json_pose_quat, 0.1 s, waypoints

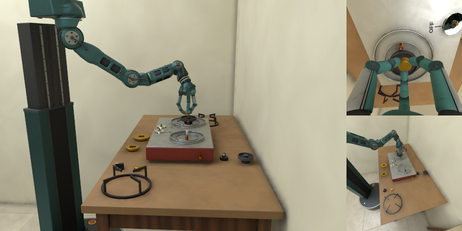R 504 383 151, 0 -1 -100, -97 24 0, 23, tips 0 -18 152, 18 10 152, -19 11 152. Base. Camera 1165 -1065 527, -45 86 -24, 89 46 -1
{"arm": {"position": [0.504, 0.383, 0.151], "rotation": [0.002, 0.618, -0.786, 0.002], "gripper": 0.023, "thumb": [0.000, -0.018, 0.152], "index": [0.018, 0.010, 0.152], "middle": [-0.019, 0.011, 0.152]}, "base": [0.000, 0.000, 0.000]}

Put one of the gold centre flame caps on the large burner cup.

{"arm": {"position": [0.500, 0.407, 0.138], "rotation": [-0.001, 0.625, -0.781, -0.001], "gripper": 0.009, "thumb": [0.000, -0.010, 0.148], "index": [0.008, 0.005, 0.147], "middle": [-0.008, 0.005, 0.147]}}
